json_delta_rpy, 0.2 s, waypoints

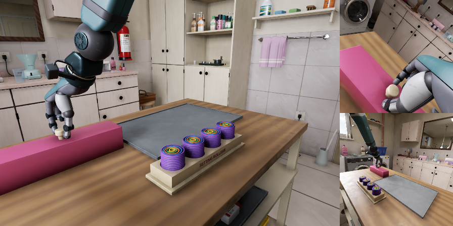R 660 319 88, -4 13 -99, 96 27 0, 22, tips 15 21 124, 16 71 125, 6 43 74. Camera 138 417 274, 72 -62 -30, -66 -75 -2

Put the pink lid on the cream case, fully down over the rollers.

{"arm": {"position": {"x": 0.0, "y": 0.1, "z": -2.5}, "grip": 0.23, "thumb": {"thumb_x": 0.0, "thumb_y": -0.4, "thumb_z": -0.1}, "index": {"index_x": -0.1, "index_y": 0.0, "index_z": -0.1}, "middle": {"middle_x": 0.0, "middle_y": 0.0, "middle_z": 0.2}}}
